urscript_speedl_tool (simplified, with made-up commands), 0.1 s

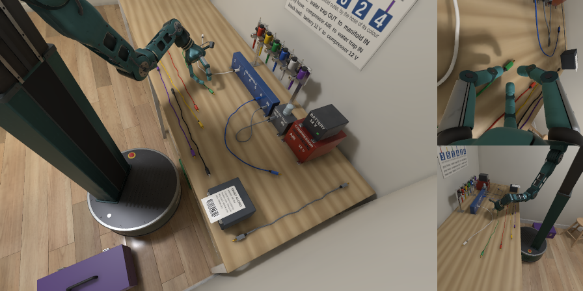R -2 622 773, 51 64 -57, -43 -38 -82, 31, tips 0 -24 152, 21 12 153, -20 12 153. Base. Camera 1432, 8 84 54, 100 -9 0

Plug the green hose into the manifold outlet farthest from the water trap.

speedl(in_tool([-0.002, 0.012, 0.111, -0.06, -0.03, 0.06]), a=5)
rq_move(230)
set_thumb([0.000, 0.010, 0.000])
set_index([0.000, 0.000, 0.000])
set_middle([0.000, 0.000, 0.000])
set_base([0.000, 0.000, 0.00])
